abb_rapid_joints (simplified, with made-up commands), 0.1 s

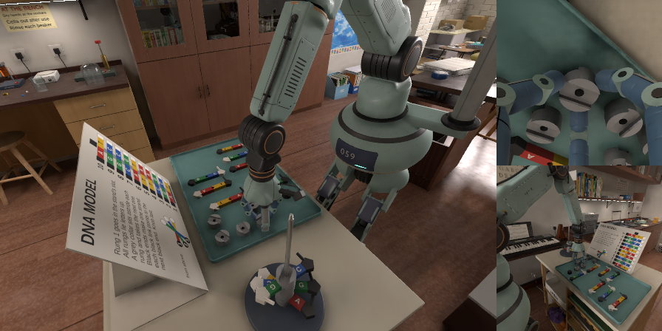R joints 2 37 104 1 28 3, 462 -20 27, 0 0 -100, 99 -11 0, 32, tips 0 -23 147, 21 12 147, -21 12 147. Torso joints 215. Base. Camera 754 290 520, -51 -62 -60, -75 66 -5
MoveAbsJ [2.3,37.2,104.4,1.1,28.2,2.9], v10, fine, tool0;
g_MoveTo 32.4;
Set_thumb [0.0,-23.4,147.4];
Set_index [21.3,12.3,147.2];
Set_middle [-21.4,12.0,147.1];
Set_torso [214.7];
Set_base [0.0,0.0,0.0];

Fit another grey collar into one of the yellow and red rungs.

g_MoveTo 17.4;
Set_thumb [0.0,-19.4,145.4];
Set_index [15.3,8.3,144.2];
Set_middle [-15.4,9.0,144.1];
Set_base [0.1,0.0,0.0];
